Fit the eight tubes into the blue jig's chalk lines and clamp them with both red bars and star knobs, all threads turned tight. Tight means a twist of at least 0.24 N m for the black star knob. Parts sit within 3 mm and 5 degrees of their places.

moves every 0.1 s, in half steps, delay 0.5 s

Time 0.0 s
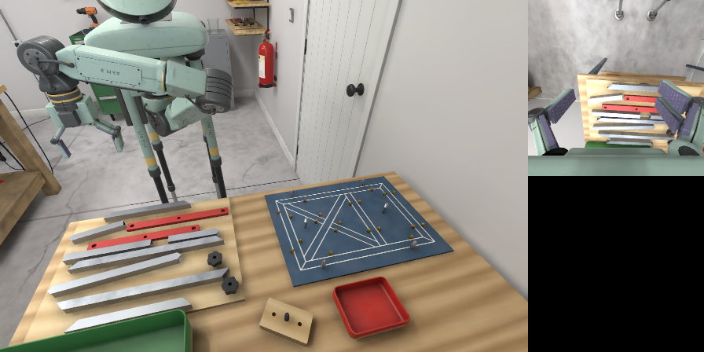C539 R383596391500600500596500528120e466564412

hold
B501502500
B503507500
B506515500
B510522500
B512528500
B515533500
B516537500
B518540500
B518541500
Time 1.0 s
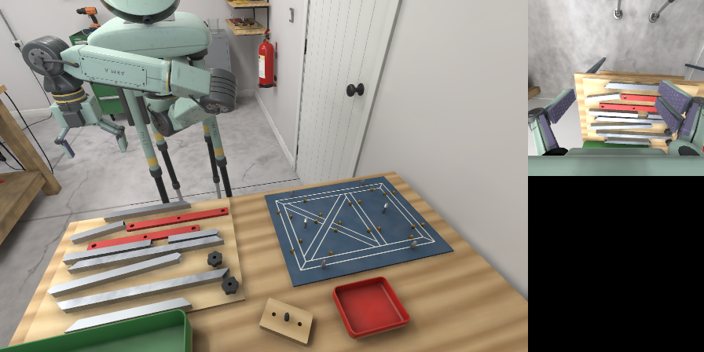C539 R387596391500600500596500528120e469564412

B517540500
B516538500
B515535500
B514530500
B511525500
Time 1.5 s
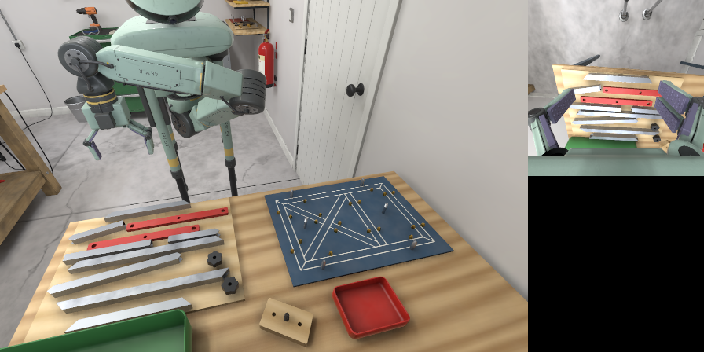C539 R408596388500600500596500528120e489564409

B508519500
B505512500
hold
hold
hold
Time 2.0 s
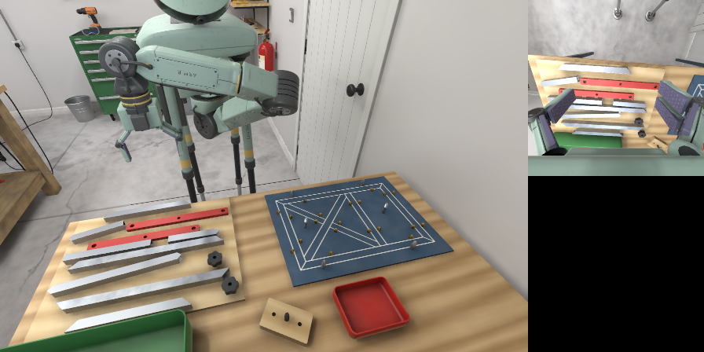C539 R428596385500600500596500528120e510564407

hold
hold
R488506496500484500460
R473510496500468500460e482492488
R465512494500450500460e474496479
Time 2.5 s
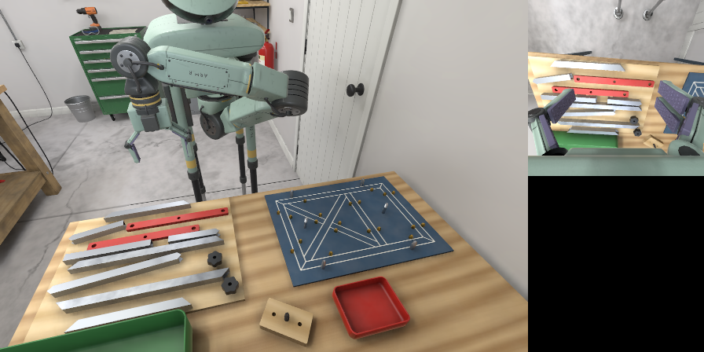C539 R432597385500600500596500528120e516564406

R461514492500436500460e473502472
R464516492500428500460e471502474
R465514494498426501460e471512466
R467514493498426501460e472512468
R467514493500426500460e473510472
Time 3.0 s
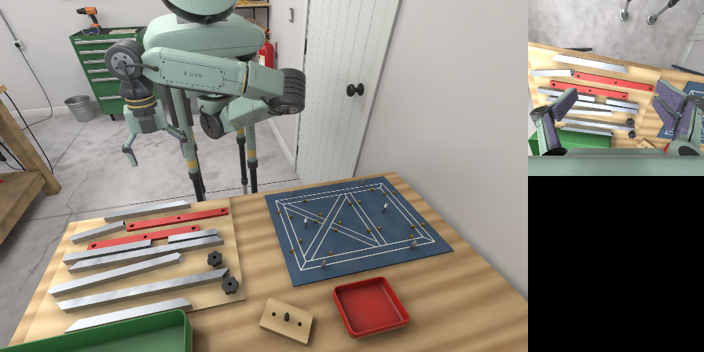C539 R429598384500600500590500543111e514562405

R465516494500424500460e471510474
R465518494498426501465e472510475
R467524493498428501500e474516471
R470530493500436500500e478506481
R476534496501454502500e486502490
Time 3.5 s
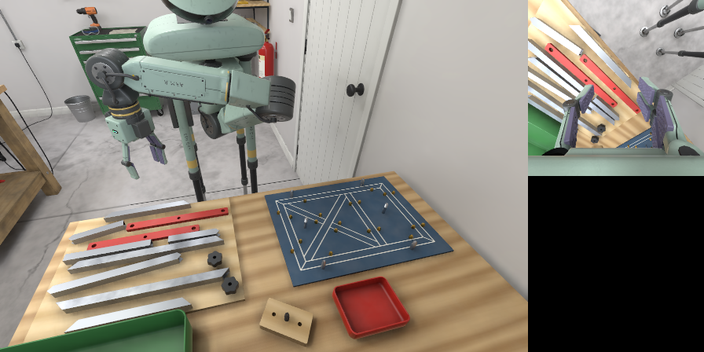C539 R419602382500600500545500589066e506564397

R484532498500474500500e492514488
R494520499498490501500e497520488
Re500510496
R500498500
hold
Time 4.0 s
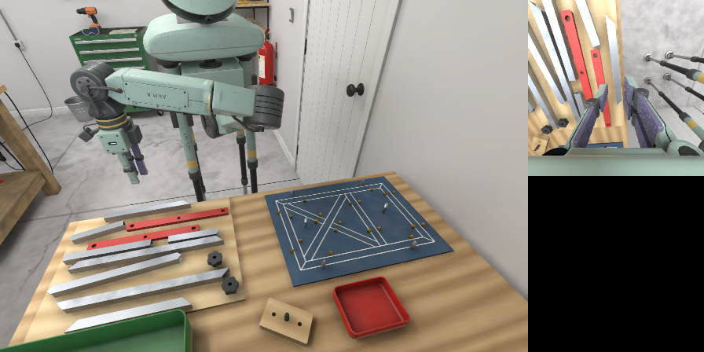C539 R411608380501600500484500599027e499566390

hold
hold
hold
hold
hold
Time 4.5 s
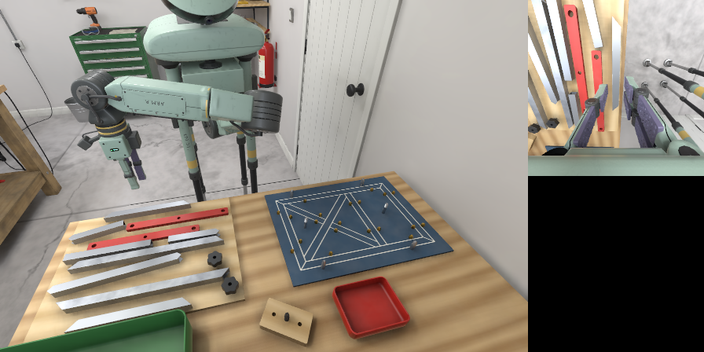C539 R410611380500600499477501597027e498568389

R500528500
R503556501
R503568501
R502568499
R500570500
R500564500
R501552502
R500538500
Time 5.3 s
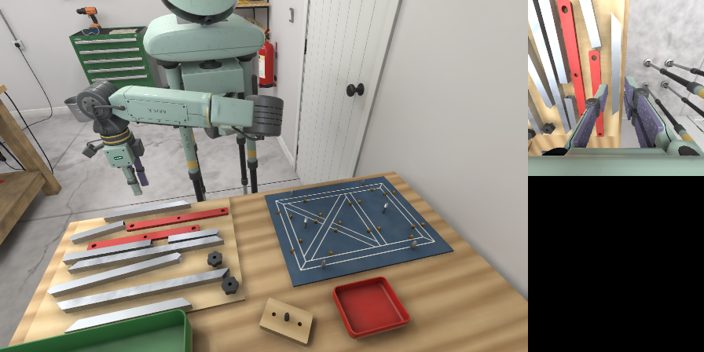C539 R410619380500600500477501597027e499571388

R500530500
R500524500
R500514500
R500508500
R500504500
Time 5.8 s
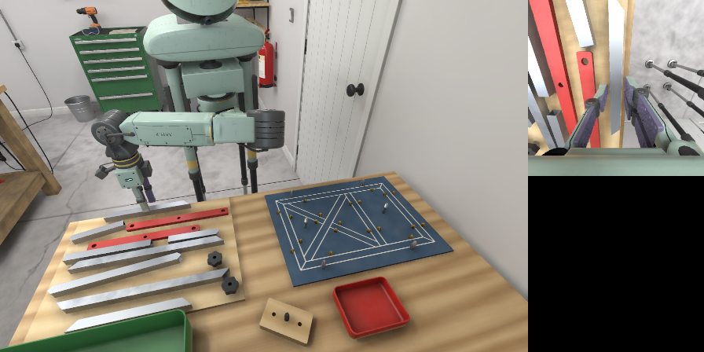C539 R410635380500600500477500597027e500577386

R500502500
R500500500500500500473
hold
hold
hold
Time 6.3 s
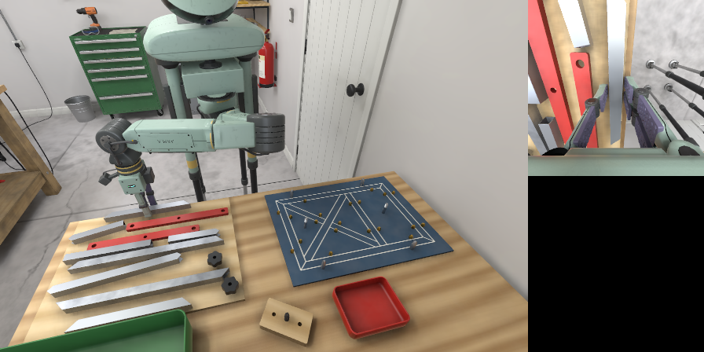C539 R410640380500600499477501597027e500579385

hold
hold
hold
hold
hold
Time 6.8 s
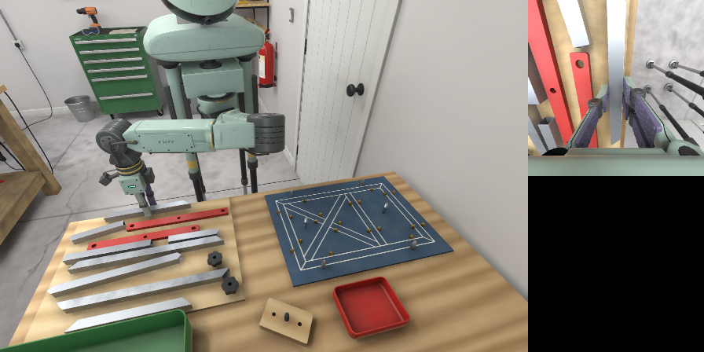C539 R410640380500600500477500597020e500580385

hold
R500474500
R504444500
R524418501
R550412501502496499500
R584428501502488499500
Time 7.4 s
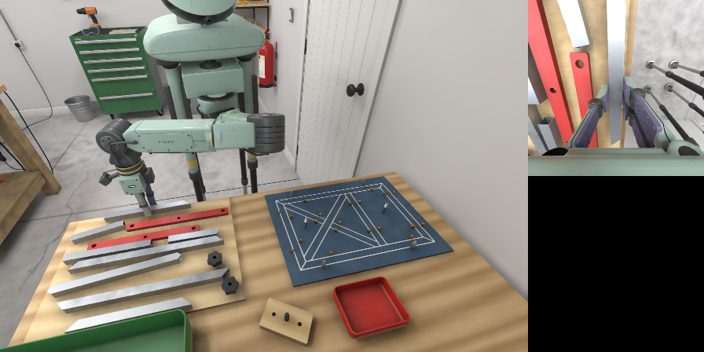C539 R410640380500600500477500597020e500580385

R610454500500482500500e590508566
R624478501500478500500
R629490500502476499500
R630498502502474499500
R627500501501472497500e577504615
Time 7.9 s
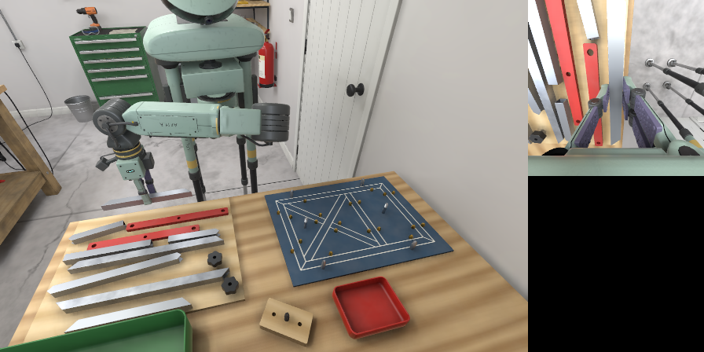C539 R415625380500600500476500597020e504574390

R630500502501470497500e566496624
R627498501501468497500e553500618
R627500501500466500500e542496623
R631500501500464500500e530496621
R627498501499466498500e521506598
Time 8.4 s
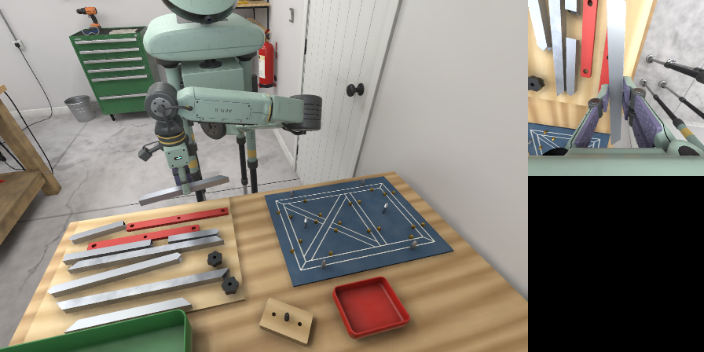C539 R446618381499600500458500591020e529579411

R627500501501464497500e508488597
R629500500502462499500e500482588
R629498500499462498500e501498571
R628500498499464498500e501508554
R629500500501464497500
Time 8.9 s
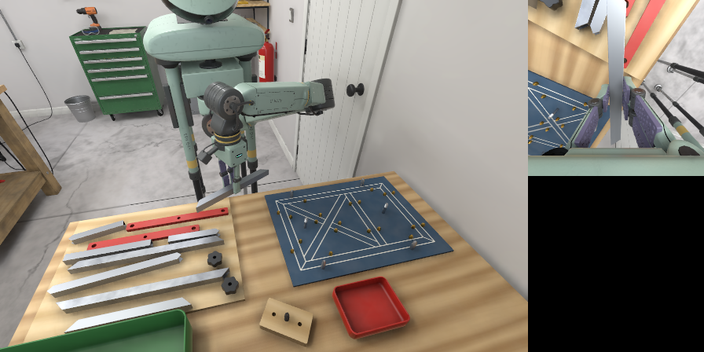C539 R480618381499600500433500574020e542579444

R624500501501464497500
R626500500499464498500
R629500500500464500500
R630500499500464500500
R628500498501466497500
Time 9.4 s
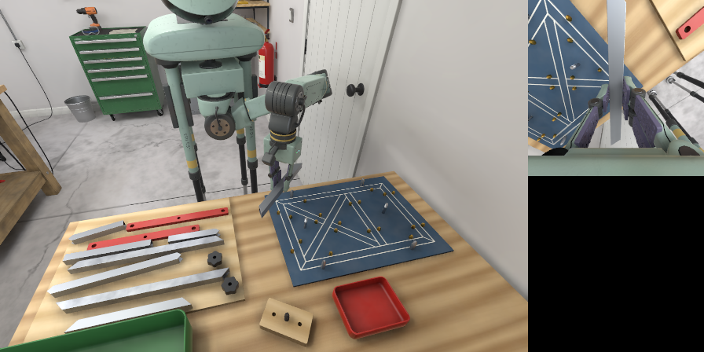C539 R514619382499600500412500548020e544579464

R628500498501470497500
R628498498499470498500
R628500498499472498500
R625504498500474496500
R625506498500476496500
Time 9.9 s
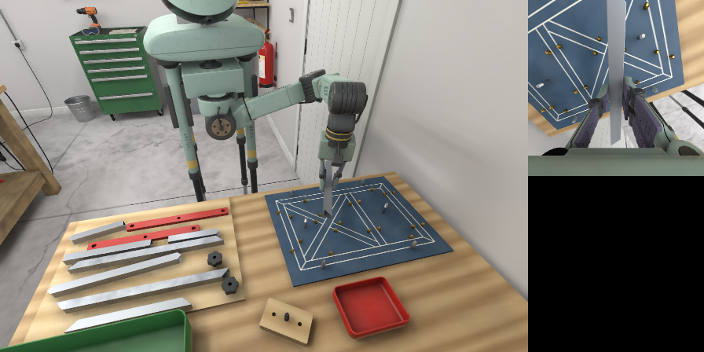C539 R547618382499600500401499517020e544581469

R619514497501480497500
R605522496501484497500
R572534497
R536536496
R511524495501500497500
